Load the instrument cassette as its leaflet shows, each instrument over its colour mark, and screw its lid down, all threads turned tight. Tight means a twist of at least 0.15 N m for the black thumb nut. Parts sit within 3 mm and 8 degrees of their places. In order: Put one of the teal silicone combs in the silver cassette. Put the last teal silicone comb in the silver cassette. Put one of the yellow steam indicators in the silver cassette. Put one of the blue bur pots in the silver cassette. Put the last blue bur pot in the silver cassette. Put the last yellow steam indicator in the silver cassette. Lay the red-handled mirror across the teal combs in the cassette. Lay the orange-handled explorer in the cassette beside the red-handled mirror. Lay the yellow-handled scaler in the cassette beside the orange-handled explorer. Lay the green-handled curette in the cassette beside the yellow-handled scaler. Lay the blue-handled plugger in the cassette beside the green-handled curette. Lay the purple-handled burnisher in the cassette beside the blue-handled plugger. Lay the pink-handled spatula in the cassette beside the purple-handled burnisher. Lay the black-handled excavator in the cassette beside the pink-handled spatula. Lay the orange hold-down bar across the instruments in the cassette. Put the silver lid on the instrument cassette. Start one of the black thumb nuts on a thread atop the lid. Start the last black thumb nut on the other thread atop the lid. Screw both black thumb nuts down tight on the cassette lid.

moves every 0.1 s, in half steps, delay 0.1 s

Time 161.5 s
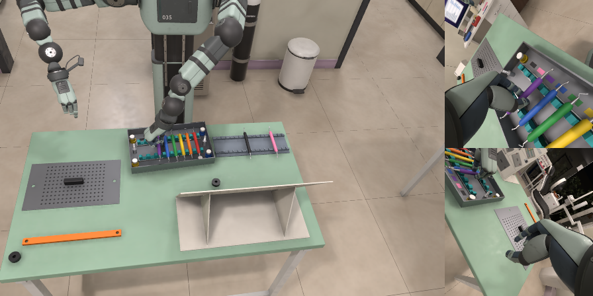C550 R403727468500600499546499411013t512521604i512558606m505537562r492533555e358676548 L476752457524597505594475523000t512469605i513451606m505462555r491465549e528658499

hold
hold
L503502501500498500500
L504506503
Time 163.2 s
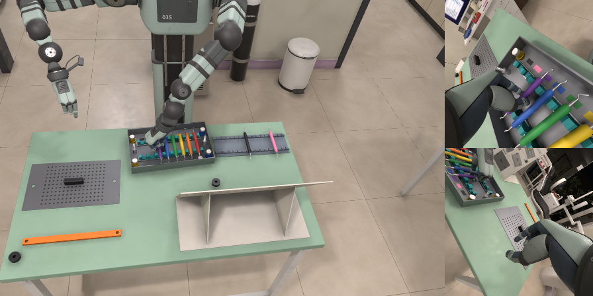C550 R403727468500600499546499411013t512521604i512558606m505537562r492533555e358676548 L476757458524597505594475525001t513470605i513451606m505462555r491465549e528661499

hold
Lt500501500i500499500
Lt500502500i500498500
Lt500505499i499494499m500500501r500500501
Lt500504499i499496499m500499503r500501504
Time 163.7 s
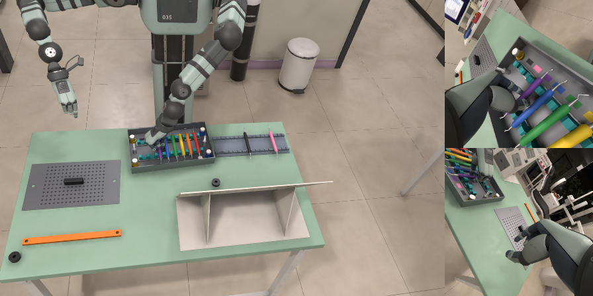C550 R403727468500600499546499411013t512521604i512558606m505537562r492533555e358676548 L477757458524597505594475525004t512472605i513448606m505462555r491465549e528661499

Li499498499m500501505r500501505
Lt500501500i500501500m500501505
L503484501m500500502r500500503
L504464503m500500502
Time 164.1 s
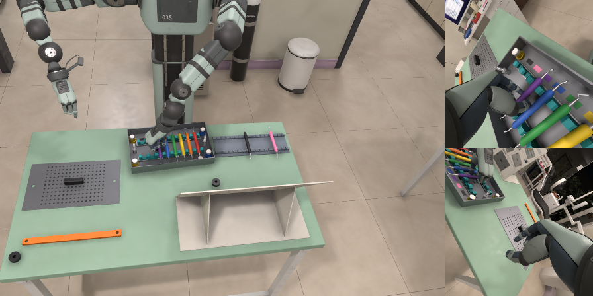C550 R403727468500600499546499411013t512521604i512558606m505537562r492533555e358676548 L477756458524597505594475525008t512475604i513446606m506463560r491466554e528660499

L518444504m500500502
L539434509
L567442512500502500500r501500501
L592460517m500500501e580460510
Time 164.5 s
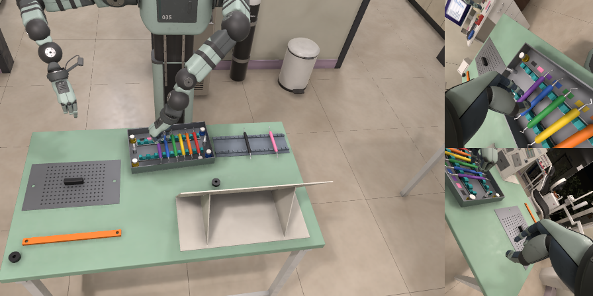C550 R403727468500600499546499411013t512521604i512558606m505537562r492533555e358676548 L482745459524597505594476525008t512475604i513446606m506463562r491466555e533652499

L607478519502504499500e586474514
L611490519
L612498520500504500500
L610500521
